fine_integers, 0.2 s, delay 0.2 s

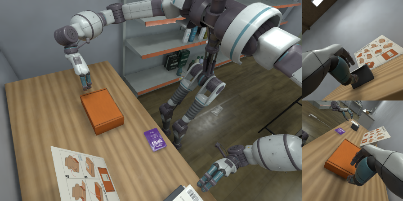R 675 -218 927, 0 -1 -100, 1 100 -1, 42, tips 21 27 154, 30 90 155, 6 89 154. L 429 509 865, 87 6 -50, -50 -4 -87, 40, tips 21 -28 153, 30 -88 155, 5 -88 154. Base. Camera 804 499 1562, -45 -51 -73, -83 54 14
67533,-21847,92666,193,31384,-189,4222,2136,2667,15364,2976,8958,15455,599,8901,15432,42926,50873,86475,-16275,15144,-8791,4012,2111,-2760,15327,2971,-8834,15461,538,-8790,15413,0,0,0

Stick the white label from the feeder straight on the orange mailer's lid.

67525,-21852,92657,191,31388,-189,4205,2147,2677,15366,2973,8938,15451,598,8895,15436,43612,51287,86024,-16403,15003,-8574,4013,2121,-2833,15268,2969,-8849,15464,536,-8791,15409,-6,-10,0
